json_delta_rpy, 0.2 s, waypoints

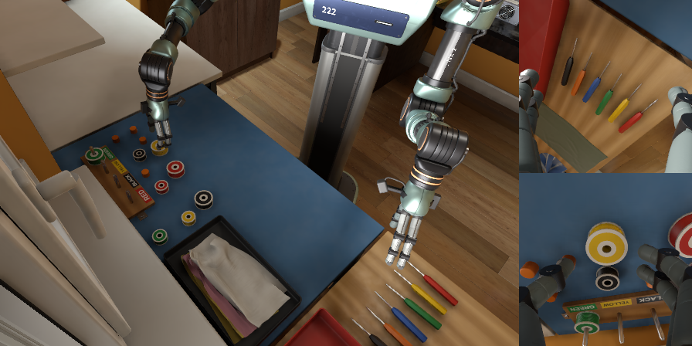R 387 -479 61, 14 -10 -98, 59 81 0, 65, tips 0 -42 146, 12 40 147, -12 41 147. L 534 235 165, 40 0 -92, -92 0 -40, 126, tips 0 75 145, 12 -74 147, -12 -74 147. Base. Camera 1006 56 837, -61 -19 -77, -36 93 5

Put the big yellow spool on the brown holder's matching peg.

{"right": {"position": {"x": -0.1, "y": -0.1, "z": -6.5}, "grip": 0.51, "thumb": {"thumb_x": 0.0, "thumb_y": 0.1, "thumb_z": 0.0}, "index": {"index_x": 0.0, "index_y": 0.1, "index_z": 0.0}, "middle": {"middle_x": 0.0, "middle_y": 0.3, "middle_z": 0.0}}, "left": {"position": {"x": -0.1, "y": 0.7, "z": -0.1}, "rotation": {"roll": 0.1, "pitch": 0.1, "yaw": -0.5}, "thumb": {"thumb_x": 0.0, "thumb_y": -0.7, "thumb_z": 0.0}, "index": {"index_x": 0.0, "index_y": 0.8, "index_z": -0.8}, "middle": {"middle_x": 0.0, "middle_y": 0.5, "middle_z": -0.2}}, "base": {"forward": 0.0, "left": 0.1, "turn_left": 0.0}}
